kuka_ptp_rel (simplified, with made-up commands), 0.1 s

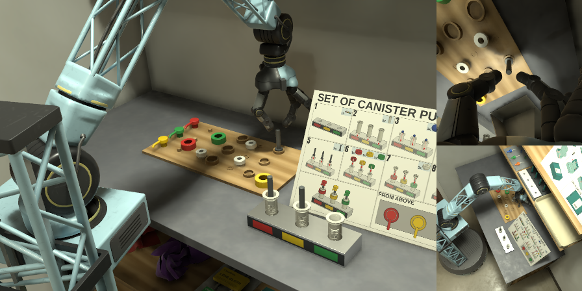R joints 29 36 11 97 -9 48 39, 701 -255 961, -1 -1 -100, 60 -80 0, 26, tips 0 -26 176, 30 125 157, 0 24 178, -30 122 159. Torso joints 504. Camera -602 -660 1637, 80 37 -48, 37 -92 -10

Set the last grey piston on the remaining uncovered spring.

PTP_REL {A1 0.10, A2 0.68, A3 0.23, A4 0.15, A5 -0.51, A6 -0.75, A7 0.46}
GRIP(25.3)
SET_middle({middle_x 0.0, middle_y -1.1, middle_z 0.1})
SET_ring({ring_x 0.0, ring_y -1.4, ring_z 1.3})
